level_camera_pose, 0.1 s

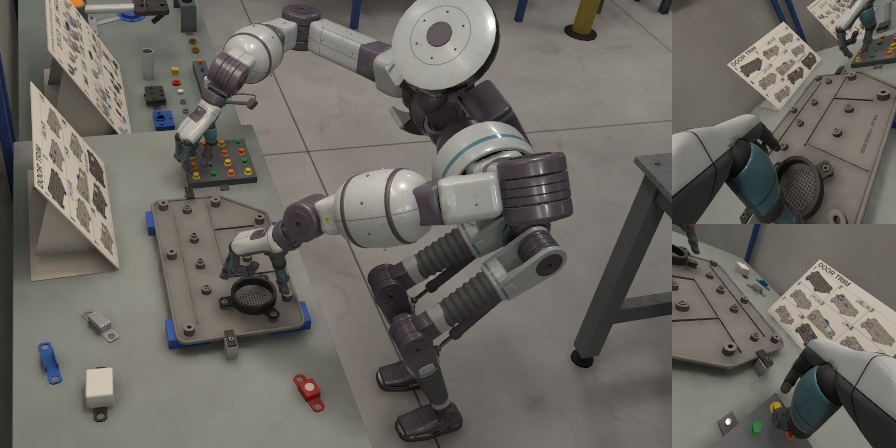R -236 1285 1740, 0 100 0, -72 0 -69, 14, tips 21 34 153, 23 81 154, 8 55 93. L -54 1242 1285, 1 100 -1, 97 -1 -24, 78, tips 21 9 153, 21 -124 154, 9 -55 93. Base. Camera 1348, 6 64 77, 100 -10 0
R441821685500600500428500431014t500500500i500500500m500500500 L487810571501600499597499476078t500500500i500500500m500500500 B500500500

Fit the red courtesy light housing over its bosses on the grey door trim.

L487810571501600499597499476077t500498500i500502500
